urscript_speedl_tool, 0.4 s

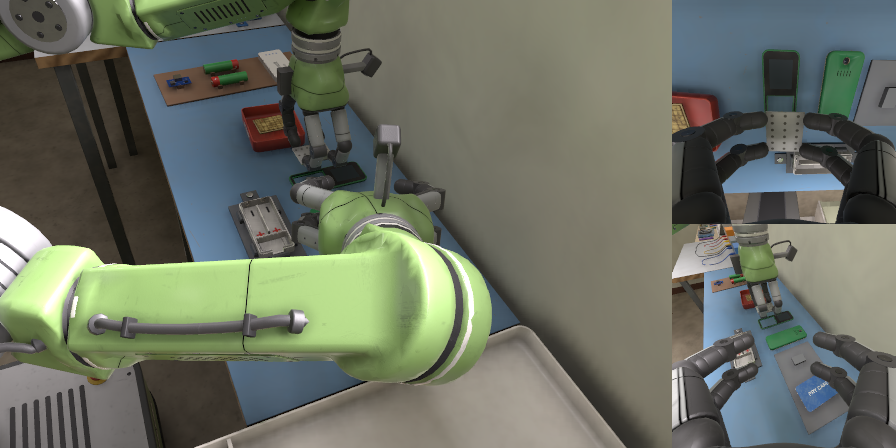R 47 363 397, -2 48 88, 100 1 1, 59, tips 19 -38 139, 18 38 139, -18 37 139, -18 -38 139. L -7 458 597, 0 100 -5, 40 -5 -92, 33, tips 18 26 130, 18 -24 130, -18 -24 130, -18 25 131. Base. Camera 513, 4 71 71, 100 -5 0

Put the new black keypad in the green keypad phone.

speedl(in_tool([-0.030, 0.010, -0.010, -0.10, -0.24, 0.04]), a=5) # right
rq_move(134) # right
set_thumb([0.000, 0.000, 0.000]) # right
set_index([0.000, 0.000, 0.000]) # right
set_middle([0.000, 0.000, 0.000]) # right
set_ring([0.000, 0.000, 0.000]) # right
speedl(in_tool([0.003, -0.010, 0.097, 0.06, 0.00, -0.01]), a=5) # left
rq_move(192) # left
set_thumb([0.000, 0.000, 0.000]) # left
set_index([0.000, -0.002, 0.002]) # left
set_middle([0.000, 0.000, 0.000]) # left
set_ring([0.000, 0.000, 0.000]) # left
set_base([0.000, 0.000, 0.000])
